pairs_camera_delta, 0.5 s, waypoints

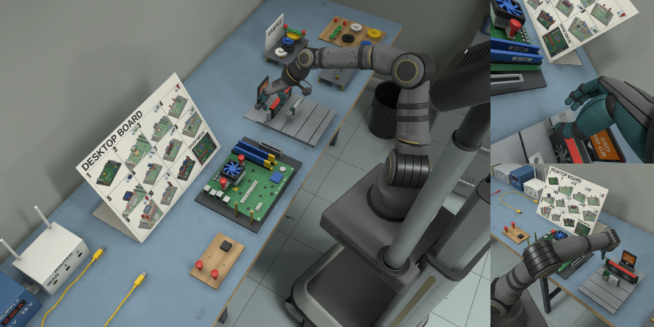R 90 -189 1468, 0 62 79, -100 -1 1, 31, tips 13 18 104, 20 61 105, 6 62 105. Base. Camera 1157, 0 -61 -79

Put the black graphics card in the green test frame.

position x=+32 y=-68 z=+58 rotation rx=+0.9 ry=+18.4 rz=+23.6 thumb thumb_x=+0 thumb_y=-1 thumb_z=+0 index index_x=+0 index_y=+0 index_z=+0 middle middle_x=+0 middle_y=+1 middle_z=+0 | base forward=+0 left=+0 turn_left=+0.0
